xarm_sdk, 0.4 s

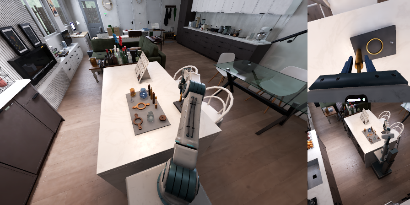R 642 -376 114, 0 -1 -100, -99 14 0, 36. Base. Head -19 42. Camera 3 123 713, 70 -24 -67, -32 -95 0
arm.set_servo_cartesian([641.6, -375.8, 114.0, 179.8, -0.4, -98.0])
arm.set_gripper_position(275)
base.move(0.0, 0.0, 0.0)
head.move(-18.9, 42.4)

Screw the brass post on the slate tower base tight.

arm.set_servo_cartesian([641.1, -375.3, 113.2, 179.5, -0.1, -49.0])
